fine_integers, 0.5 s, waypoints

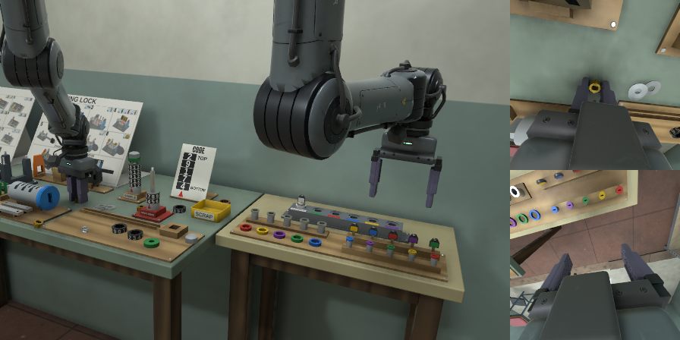R 394 -345 993, 0 0 -100, 0 -100 0, 94. L 384 530 814, 0 0 -100, 1 -100 0, 25. Base. Camera -416 -399 1244, 87 40 -27, 43 -90 5
39405,-34477,99342,31416,-2,0,9400,38382,53012,81433,-31399,-219,6,2464,0,0,0

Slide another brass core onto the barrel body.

39410,-34487,99367,31416,-2,0,9400,38395,52922,82631,-31402,-219,10,0,3,5,-2
